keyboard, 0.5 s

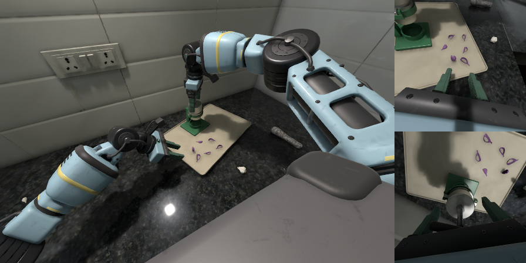R -9 354 545, 0 100 1, -23 1 -97, 98. L -73 434 322, 68 68 27, 37 1 -93, 40. Base. Head -27 45. Camera 510, 0 71 71, 100 0 0

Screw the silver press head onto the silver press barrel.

R> d10 r77 s14 i4 q4 j2 z8
